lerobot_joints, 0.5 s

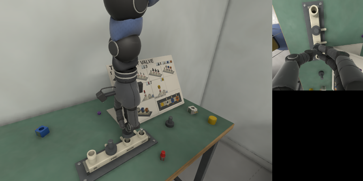R joints 115 20 -131 116 -57 5 -159, 677 -99 124, 5 -8 -100, 93 -36 8, 3, tips 0 -12 176, 15 12 178, -15 15 178. Torso joints 787. Base. Camera 412 152 439, 60 -66 -45, -73 -68 2
{"j1.pos": 114.9, "j2.pos": 20.4, "j3.pos": -130.9, "j4.pos": 115.8, "j5.pos": -56.7, "j6.pos": 5.0, "j7.pos": -159.4, "grip.pos": 2, "thumb_x.pos": 0.0, "thumb_y.pos": -11.9, "thumb_z.pos": 175.9, "index_x.pos": 15.2, "index_y.pos": 11.6, "index_z.pos": 177.9, "middle_x.pos": -15.2, "middle_y.pos": 15.5, "middle_z.pos": 177.6, "t1.pos": 786.7, "forward.pos": 0.0, "left.pos": 0.0, "turn_left.pos": 0.0}

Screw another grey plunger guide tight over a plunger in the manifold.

{"j1.pos": 114.7, "j2.pos": 19.6, "j3.pos": -131.9, "j4.pos": 117.3, "j5.pos": -56.2, "j6.pos": 0.6, "j7.pos": -157.8, "grip.pos": 0, "thumb_x.pos": 0.0, "thumb_y.pos": -1.7, "thumb_z.pos": 171.2, "index_x.pos": 15.2, "index_y.pos": 3.1, "index_z.pos": 174.7, "middle_x.pos": -15.2, "middle_y.pos": 7.6, "middle_z.pos": 174.3, "t1.pos": 787.5, "forward.pos": 0.0, "left.pos": 0.0, "turn_left.pos": 0.0}
